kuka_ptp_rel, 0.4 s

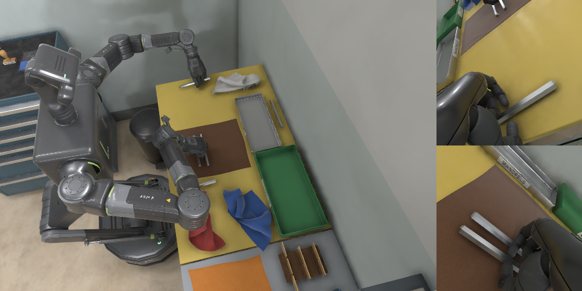R joints 87 23 -99 126 -141 93 -79, 399 -16 6, 0 0 -100, 100 6 0, 2, tips 18 34 107, 19 57 108, 7 45 63, -10 43 56, -22 42 51. L joints 54 64 -45 80 108 -83 -77, 467 383 -3, -1 0 -100, -11 99 0, 13, tips 17 -27 107, 17 -67 108, 6 -43 74, -10 -40 66, -21 -39 59. Torso joints 214. Base. Camera 407 -621 1037, 7 51 -86, 97 -23 -6

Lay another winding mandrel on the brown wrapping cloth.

R: GRIP(8.0)
R: SET_thumb({thumb_x -0.1, thumb_y -3.8, thumb_z 0.3})
R: SET_index({index_x -1.0, index_y 6.3, index_z 0.0})
R: SET_middle({middle_x 0.0, middle_y -0.5, middle_z 1.5})
R: SET_ring({ring_x 0.0, ring_y -1.1, ring_z 1.1})
